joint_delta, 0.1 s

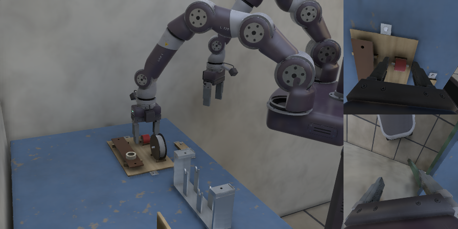R joints -26 32 14 103 0 31 26, 413 -17 106, 0 0 -100, 0 100 0, 94. L joints 14 49 18 79 0 34 133, 509 301 27, 1 0 -100, -54 -84 -1, 63. Torso joints 719. Base. Camera -167 1170 550, 51 -78 -37, -83 -56 3

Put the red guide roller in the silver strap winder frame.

L498498501501492499509473 B500500500
